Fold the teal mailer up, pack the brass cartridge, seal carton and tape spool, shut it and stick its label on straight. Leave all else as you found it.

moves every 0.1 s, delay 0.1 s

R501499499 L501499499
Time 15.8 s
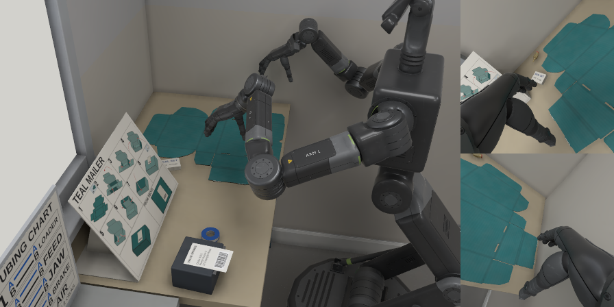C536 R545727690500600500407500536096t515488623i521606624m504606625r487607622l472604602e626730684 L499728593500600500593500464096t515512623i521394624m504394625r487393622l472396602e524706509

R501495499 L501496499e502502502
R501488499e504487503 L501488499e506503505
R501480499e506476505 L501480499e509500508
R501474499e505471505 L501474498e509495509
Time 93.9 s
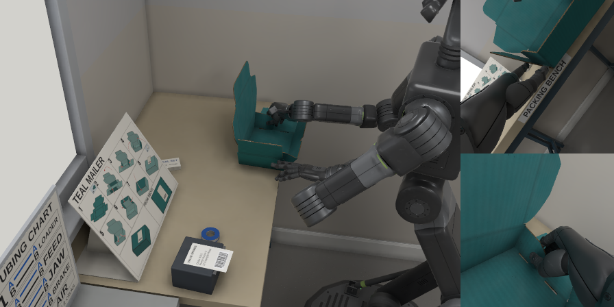C536 R540763662469592524479469593000t524552619i523562627m503551625r488548621l472550609e638731627 L555772577448585501574545451046t569411585i533354594m506346601r487386619l468397603e554721500

L504499518499497502500e520513512
L502500512e513508508
L500500505499500501500
hold
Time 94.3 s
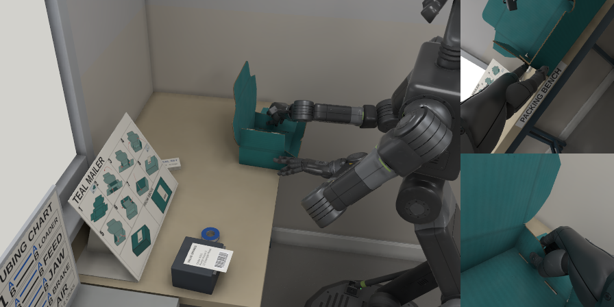C536 R540763662469592524479469593000t524552618i523562627m503551625r488548621l472550609e638732627 L557771582446584498575547454046t569411585i531354594m506346601r487386619l468397603e561726505

hold
L495496504497498502500e506502503
L492490505494495504500e512505507
L491488506492494505500e514506509
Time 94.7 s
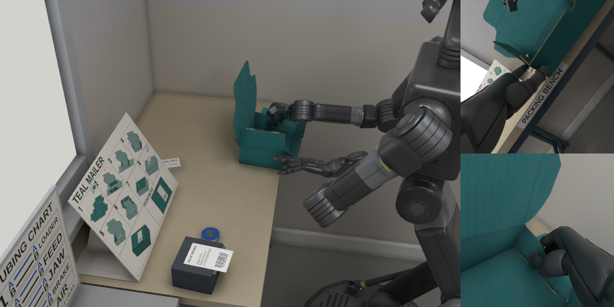C536 R540763662469592524479469593000t524552618i523563627m503551625r488548621l472550609e638731627 L556769582444582492575547455046t569411585i531355595m506346601r487386619l468397603e564727507

L491488506492493505500e514506511
L491486505492493506500e515505513
L492484506491493506500e515503514
L494483506490493507500i502498497e515501517
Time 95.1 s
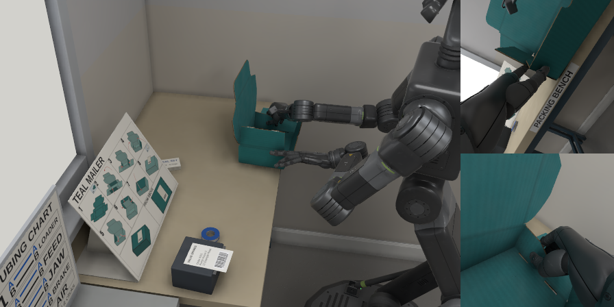C536 R540763662469592524479469593000t524552618i523563627m503551625r488548621l472550609e638732627 L553763583439576477576548457047t570413586i532355595m506346601r487386619l468397603e570729512

L495483505490494507500t498498499e514501516
L493490503494502505500e507504499
L490496502498510502500i502500499e499506483
R499521498 L488500501501514500500e495506474
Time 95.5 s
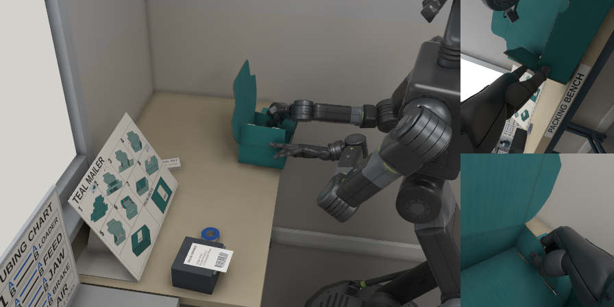C536 R540763662469592524479469593000t525552618i523563627m503551625r488548621l472550609e638732627 L551758584433569471572550451047t570413586i531355595m506346601r487386619l468397603e573731512

L488501502501515499500e494504473
L488502502501515499500e489501474
L489502503501515499500
L489503504502514497500
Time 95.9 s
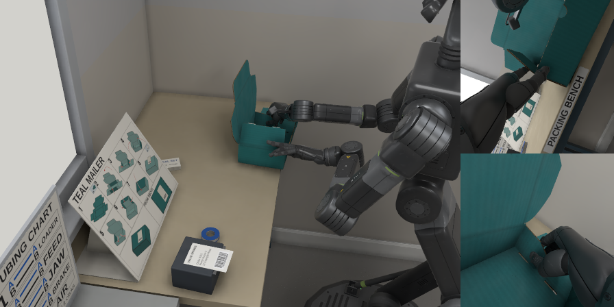C536 R540763662469592524479469593000t525552618i523563627m503551625r488548621l472550609e638731627 L547759585430570486562550440045t570412586i529358599m506346601r487386619l468397603e571732504

L490504504503513495500i505499498m500499499
L490504504503513494500
L491505505503513493500
R500522499 L491505506503513493500t499499500i507496495
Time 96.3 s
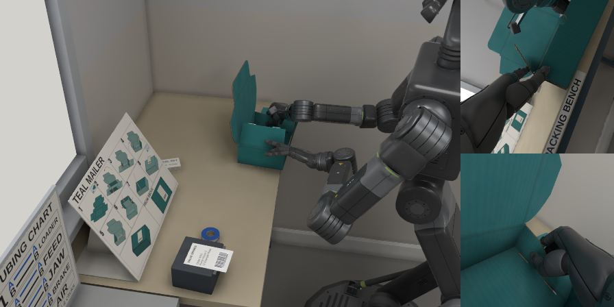C536 R539763662469592524479469593000t525553618i523563628m503552625r488548621l472550609e638732627 L543760586433574503553551432045t570412586i527359601m506345601r487386619l468397603e564729494

L492505506503513493500
L492505506503514492500
L492506507502514492500e482486484
L494506507502513491500e483486487
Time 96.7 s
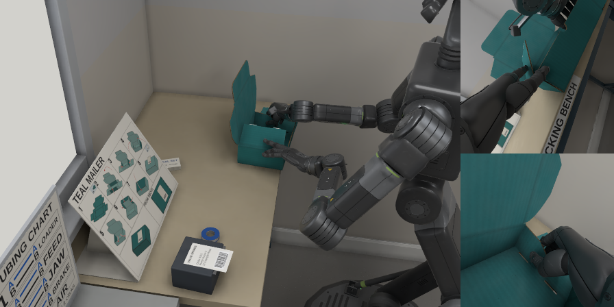C536 R539764662469592524479469593000t525553618i523563628m503552625r488548621l472550609e638732627 L541761587442579520544551426046t570412586i527356597m506345600r487386619l468397603e558726485

L495507507502511490500e486487489
L495507507501511489500
L495508506501511490500
L496508506501511490500
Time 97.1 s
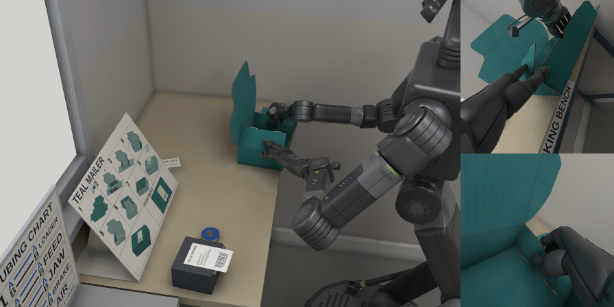C536 R539764662469592524479468593000t525553618i523563628m503552625r488548621l472550609e638731627 L540764590459585534537550422047t570412586i529354594m506345600r487386619l468397603e551719479

L497508506500510490500
L498509505499507492500
L499509504
L499509503498502497500
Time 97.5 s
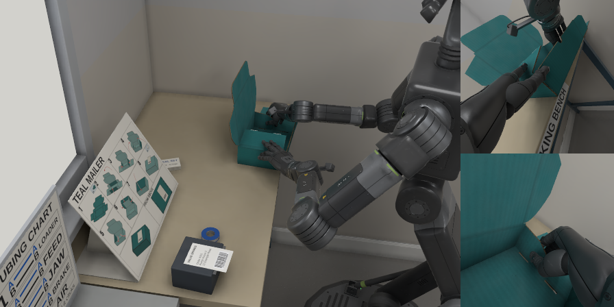C536 R539764662469592524479468593000t525553618i523563628m503552625r488548621l472550609e638731627 L539766591470587540534549420048t570412586i529353592m506345600r487386619l468397603e549717477

L499509503
R500522500
hold
hold
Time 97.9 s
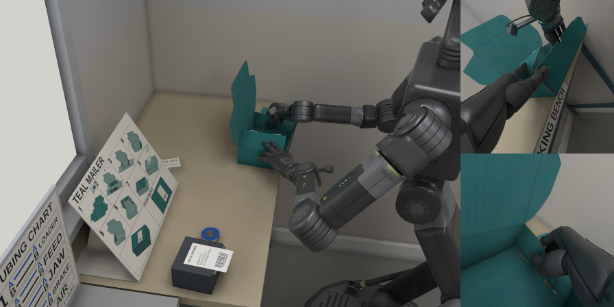C536 R539764662469592524479468593000t525553618i523564628m503552625r488548621l472550609e638731627 L539767591472586542534550420049t570412586i529352591m505344599r487386619l468397603e550717477

L500507502
L500509502
hold
L499508502
L499509502
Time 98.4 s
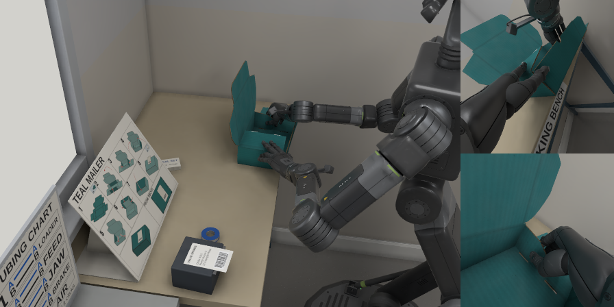C536 R539764662469592524479468593000t525553618i523563628m503552625r488548621l472550609e638731627 L539767591472586542534550420049t570412585i529352590m505343598r487386619l468397603e550718477

hold
hold
L500508502
hold
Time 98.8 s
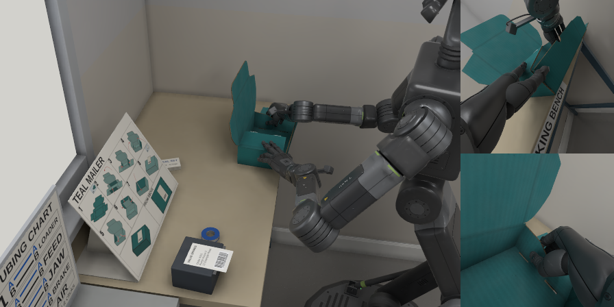C536 R539764662469592524479468593000t525553618i523564628m503552625r488548621l472550609e638731627 L539768591472586542534550420049t570412585i529351590m505343598r487386619l468397603e550718477

hold
hold
R500521499t497510495i498484495m501495497
R500520499t499500500i500499500m500499500 L499508502
R500518500497499497500t500499500i500501500m500501500r500501500l500501500 L499509502
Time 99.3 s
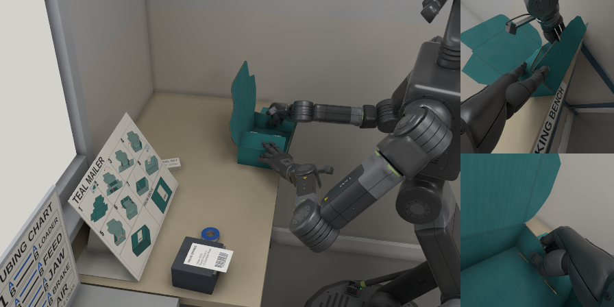C536 R539764662469592524479468593000t525553618i523564628m503552625r488548621l472550609e638731626 L539768591472586542534550420049t570412585i529351590m505343597r487386619l468397603e550718477

R500511501t498497501i500501500m500501500r500502500l500502500 L500508501
R500506500499500499500t498497501i500501500m500502500r500504501l500503500
R499504500500500500500t498497501i500502500m500503500r500505501l500504500 L500508500r501499500
R499502500t494485504i500504498m500512500r499514501l499511500 Lr502499499
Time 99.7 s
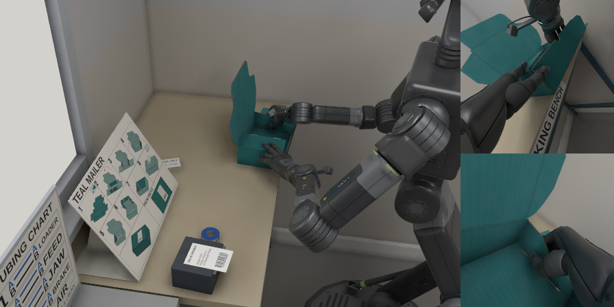C536 R539766661470593523479470593000t526551618i523567628m503554625r488548620l472552609e638732626 L539768591472586542534550420049t570412585i531352590m506343598r486386619l468397603e551718476

R499501501t491474505i499507497m500513500r500525501l500518500
R499499501500500500500t492479505i498506497m501512500r500520500 L500508501
R499498501501500501500t495488502i498503497r500509500l500509500 L501509500
R500499500t496491502i499499499r500501500l500504500
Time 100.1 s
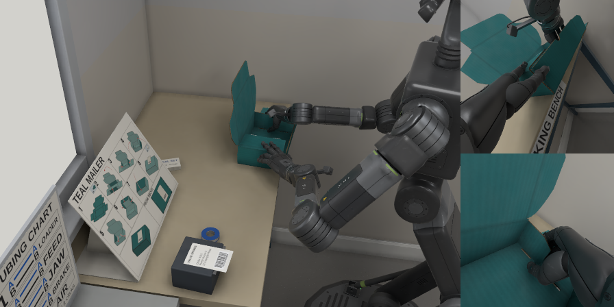C536 R539766661469592524479469593024t519531623i522574625m503567625r488571621l472569609e638732626 L539769592472586542534550420049t570412585i531352590m506343597r487386619l468397603e551719476

R501497500t496491501r500498500
R503489498500500500500t496491501i500497500
R506481495t497493501i500496500 L501509500
R508475494t500504500i500501501m500499500r500497500l500497500
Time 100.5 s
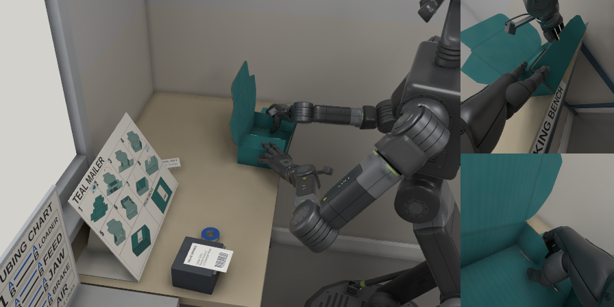C536 R540764661469592524479469593035t514522624i521574624m504570625r488571621l472572609e639732626 L539769592472586542534550420049t570412585i531351590m506343597r487386619l468397603e551719476

R508475494t502513498i500499500m500498499
R508475494t503519496i500496500m500496499
R508476495499498499500t501498500i501496500m500501500r500502500l501502500e504497508
R506477501494491495500e504490520
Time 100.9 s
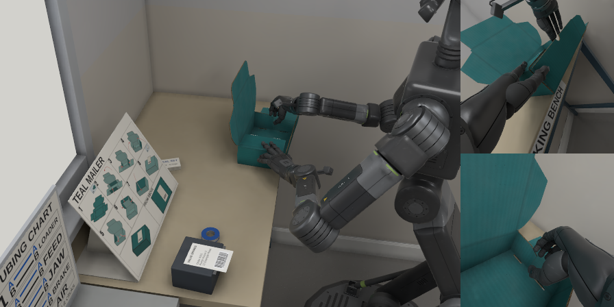C536 R543753658469592524479468593023t515532623i520572625m504568625r488568621l472570609e642732627 L539769592472586542534550420049t570412585i531351590m506343597r487386619l468397603e551719476

R503478508489483490500i500500501
R502477510487478487500l500501500
R503479509488477486500
R503483506490476487500
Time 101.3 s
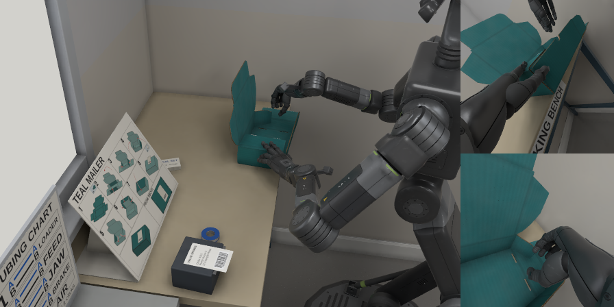C536 R546743659477597506457484589031t515524624i521570626m504570625r488570621l473572609e643726637 L539769592472586542534550420050t570412585i531351590m506342597r487386619l468397603e551719476

R503487504493474489500
R504490502495473490500
R505493501497473491500
R505496500498472492500
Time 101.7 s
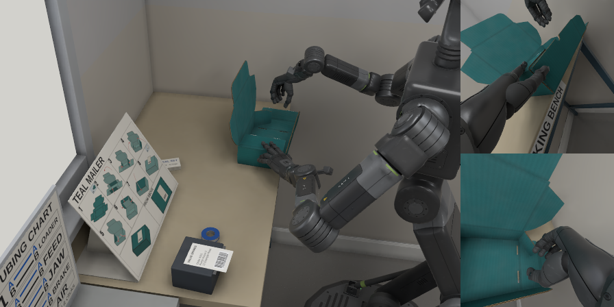C536 R548737660496599490426503567031t515524624i521570626m504570625r488570621l473572609e642717648 L539769592472586542534550420050t570412585i531351590m506342597r487386619l468397603e551719476

R505498499499472493500
R506499498500472495500
R506500497500471495500
R506501496501471496500
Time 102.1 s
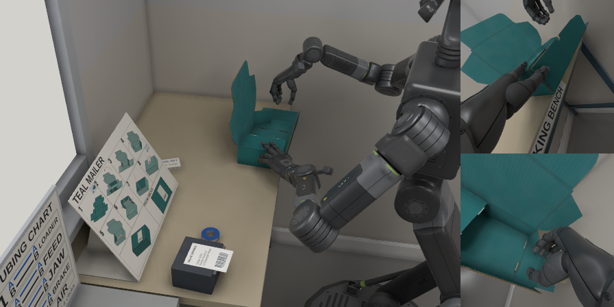C536 R551736659510599491406513531031t515524624i521570626m504570625r488570621l473572609e643711654 L539769592472586542534550420050t570412585i531351590m506342597r487386619l468397603e551719476

R506502496501471497500
R507502496501472497500
R507502496502471497500
R507502495503471497500
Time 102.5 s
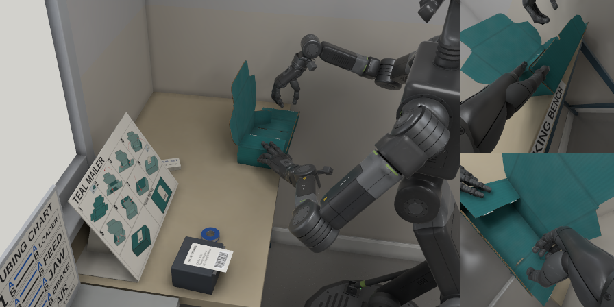C536 R555737658518598499402518489031t515524624i521570626m504570625r488570621l473572609e643707657 L539769592472586542534550420050t570412585i531351590m506342597r487386619l468397603e551719476

R507502495503471497500
R507502496502472498500
R507502496502474498500
R504501497502483499500
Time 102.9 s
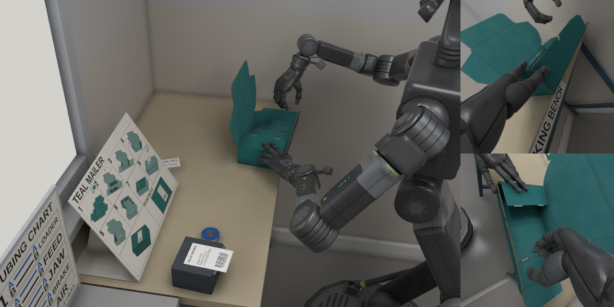C536 R558738656520597511416523450031t515524624i521570626m504570625r488570621l473572609e641704658 L539769592472586542534550420050t570412585i531351590m506342597r487386619l468397603e551719476

R501500499
hold
hold
hold
hold
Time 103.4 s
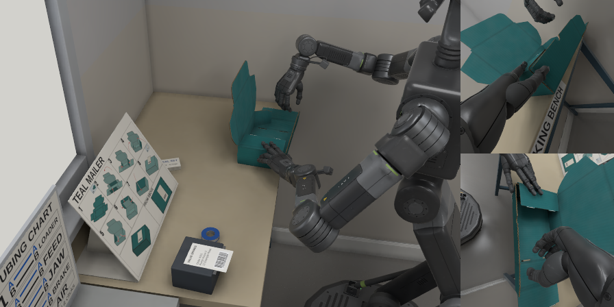C536 R559738656519597516425524439031t515524624i521570626m504570625r488570621l473572609e640703659 L539769592472586542534550420050t570412585i531351590m506342597r487386619l468397603e551719476

R500500501
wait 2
R500500500
hold
Ri500501500
Rt515505500i501510501m500505502r500501500
Rt540525492i502535497m500523504r499513502l498504500
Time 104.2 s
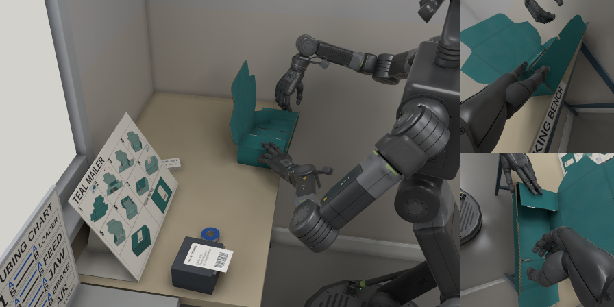C536 R559738656519597516425524439031t515524624i521570626m504570625r488570621l473572609e640703659 L539769592472586542534550420050t570412585i531351590m506342597r487386619l468397603e551719476

Rt549545477i505559482m500554497r497539499l494518497
Rt534558461i505556474m500567482r496556488l491532490
Rt500557457i503530481m500553476r497550480l491539481
Rt488537471i501511490m500523485l494530481
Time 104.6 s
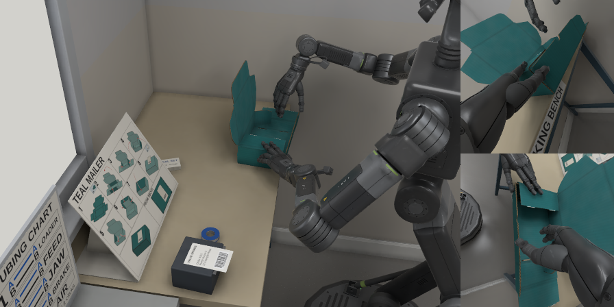C536 R559738656519597516425524439045t569567603i525629611m504625623r485610620l467591606e640703659 L539769592472586542534550420050t570412585i531351590m506342597r487386619l468397603e551719476

Rt490516487i500505495m500508492l497515488
Rt494505497i500505494m500504495r499508492l499506493
R498500499500498500500t496502500m500505495
R492504497499492500500t497501501i500502497r499505495
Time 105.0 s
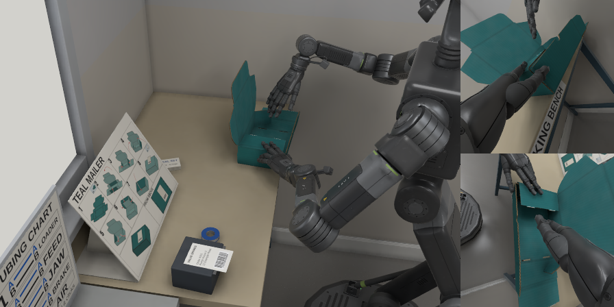C536 R559738656519597516425524439029t559603574i526642599m504651605r483639603l460621587e640703659 L539769592472586542534550420050t570412585i531351590m506342597r487386619l468397603e551719476

R485508493499486501500i501503497
R481511490499482501500
R480511488498482501500t499500500i501503497
R483511485497485502500
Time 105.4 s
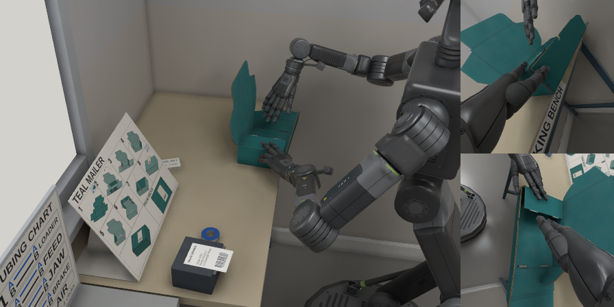C536 R554742653515597517437523426030t556604575i527643598m504654602r482645598l460622585e634704657 L539769592472586542534550420050t570412585i531351590m506342597r487386619l468397603e551719476

R487511481496488503500i500501498
R489511480496490503500
R491512482496491502500i500501498
R494516488497494501500i500501498
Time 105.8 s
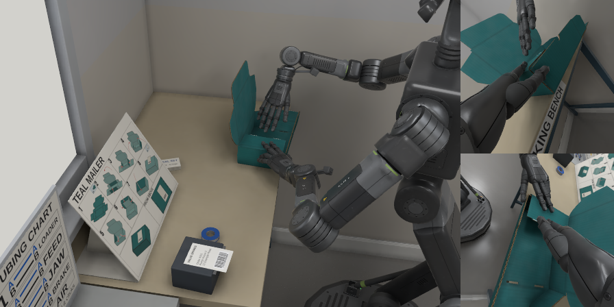C536 R547746645508599515452517414029t555604574i527643598m504654602r482645598l460622585e627706653 L539769592472586542534550420050t570412585i531351590m506342597r487386619l468397603e551719476

R497520494499497501500i500501498
R499521497i500502497
R499520497m501496503
R498519494i500503497m501496503
